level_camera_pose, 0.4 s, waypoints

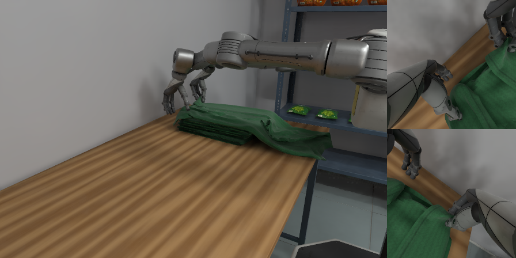R 38 395 1427, 21 97 -12, -83 24 51, 0, tips 17 43 135, 25 59 136, 6 58 136, -11 52 131. L -61 397 1280, 25 95 -20, 74 -32 -59, 89, tips 10 2 134, 25 -103 135, 7 -103 136, -11 -104 132. Base. Camera 475, 0 36 93, 100 0 0
R510599607521597488417524551000t500500500i500500500m500500500r500500500 L485599570525595480574468441089t500500500i500500500m500500500r500500500 B500500500

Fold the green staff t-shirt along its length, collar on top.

Rt501513497i499494497m500496498 L485604570526594478573466441082t500496499i500503500m500503500r500503500
